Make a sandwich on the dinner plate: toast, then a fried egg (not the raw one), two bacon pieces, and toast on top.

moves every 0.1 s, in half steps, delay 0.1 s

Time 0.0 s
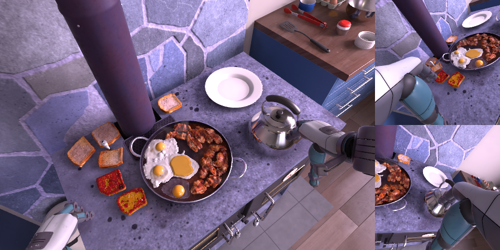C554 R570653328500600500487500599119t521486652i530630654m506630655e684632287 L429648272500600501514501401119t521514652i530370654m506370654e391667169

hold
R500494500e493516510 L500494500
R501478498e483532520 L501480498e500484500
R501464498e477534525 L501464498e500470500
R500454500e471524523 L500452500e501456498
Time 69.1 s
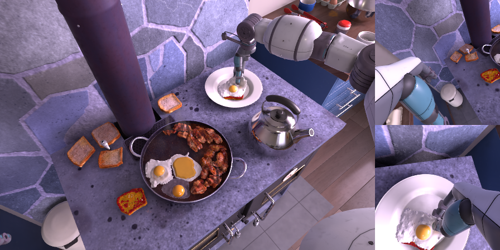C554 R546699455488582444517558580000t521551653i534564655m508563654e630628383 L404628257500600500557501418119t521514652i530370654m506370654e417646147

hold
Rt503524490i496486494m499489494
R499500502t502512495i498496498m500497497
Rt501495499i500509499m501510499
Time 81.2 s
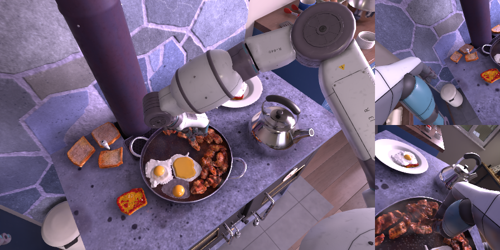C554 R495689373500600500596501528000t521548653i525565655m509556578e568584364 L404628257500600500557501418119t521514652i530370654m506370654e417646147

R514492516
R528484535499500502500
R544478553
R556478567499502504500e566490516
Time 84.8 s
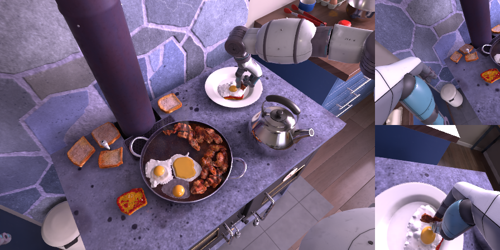C554 R549699446469595501595531497000t521546652i525569654m509554586e628612381 L404628257500600500557501418119t521514652i530370654m506370654e417646147

Rt500495500i499506500
Rt500499500i500501500
hold
R498498499
Ri500499500
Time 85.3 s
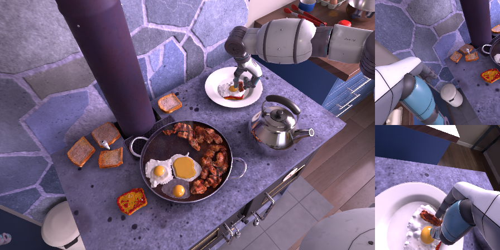C554 R549699446469595501595531497011t521536653i523580655m509554592e628612381 L404628257500600500557501418119t521514652i530370654m506370654e417646147

R496498501
R494498500
R490496499
R487494501
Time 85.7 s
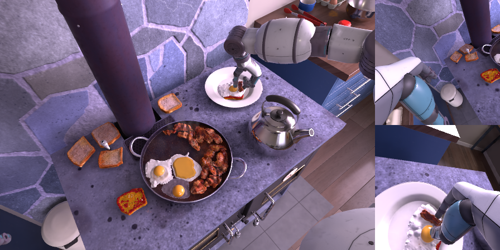C554 R548698446469595501595531497010t521536653i523580655m509554592e627612381 L404628257500600500557501418119t521514652i530370654m506370654e417646147

R483492502
R479490501
R481490501
R485492500
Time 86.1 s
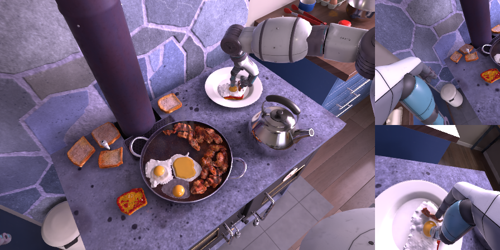C554 R545696446469595501595531497010t521536653i523580655m509554592e624611381 L404628257500600500557501418119t521514652i530370654m506370654e417646147

hold
hold
hold
R496478501
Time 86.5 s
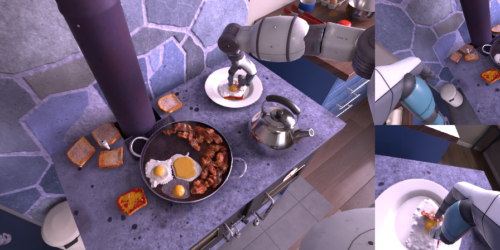C554 R543695446469595501595531497010t521536653i523579655m509554592e623611382 L404628257500600500557501418119t521514652i530370654m506370654e417646147

R492454500e498476493
R492432500e498470491
R494424498e496468491
R498438501e496474493
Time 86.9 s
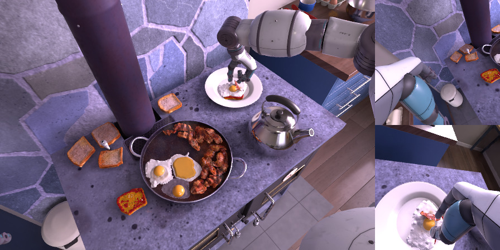C554 R542687446469595501595531497010t521536653i523579655m509554592e622607381 L404628257500600500557501418119t521514652i530370654m506370654e417646147

R499458502
R499482502
hold
R500500500
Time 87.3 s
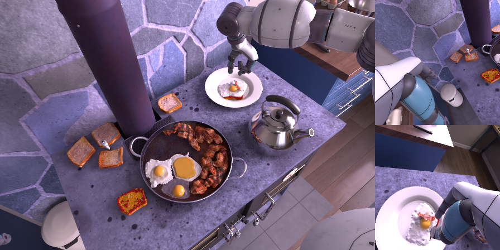C554 R541677446469595501595531497010t521536653i523579655m509554592e622603379 L404628257500600500557501418119t521514652i530370654m506370654e417646147

hold
hold
hold
Rt500499501i500502501
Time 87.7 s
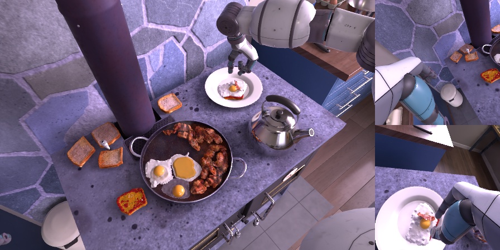C554 R541676446469595501595531497010t521536653i523579655m509554592e622603379 L404628257500600500557501418119t521514652i530370654m506370654e417646147

Rt500489502i499515502
Rt499471503i498530502
Rt500458499i499538499
Rt501463497i500535496
Rt501475495
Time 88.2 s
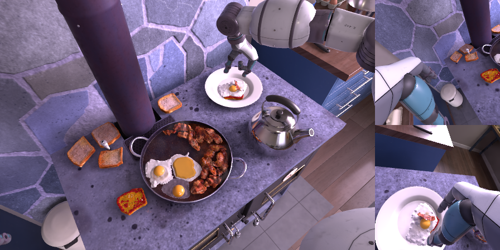C554 R541677446469595501595531497050t521511656i521608657m509554593e622603379 L404628257500600500557501418119t521514652i530370654m506370654e417646147

Ri500510497
hold
hold
R489502480500498500500t500505501i500499500
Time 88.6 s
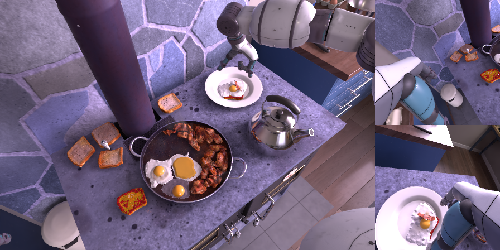C554 R541677446469595501595531497084t521486652i522626654m509554593e622603379 L404628257500600500557501418119t521514652i530370654m506370654e417646147

R476502460501494498500t500510502i499497501
R461502438502492494500t500513501i500495500e484486498
R451502420500490494500t500513500i500493499e476482498
R444504410500488494500t500512500i500491499e472482497
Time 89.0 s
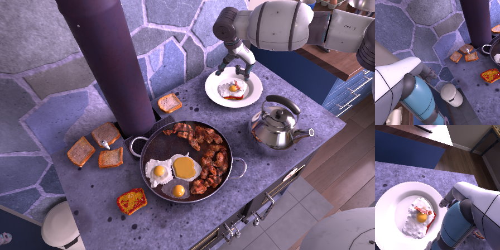C554 R537677438471596501596529500072t522495653i522620655m509554593e621602379 L404628257500600500557500418119t521514652i530370654m506370654e417646147

R442502410500488492500t500511500i500491499e466484497
R442504408498488491500t500509499i500491500e457484497
R440504407498486491500t500510494i500490496e452482495
R442504408498486491500t501511486i500489490e450484495
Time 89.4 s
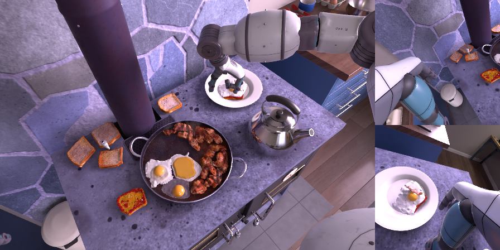C554 R524678418476597499597524509052t522509653i522609654m509554593e614598378 L404628257500600500557500418119t521514652i530370654m506370654e417645147

R442502408501484490500t502511482i502490485e444484493
R442502408501482488500i503491485e432482490
R440504407501480488500t501506492i502491490e426486488
R440512407501478488500t500507498i501491496e421486485
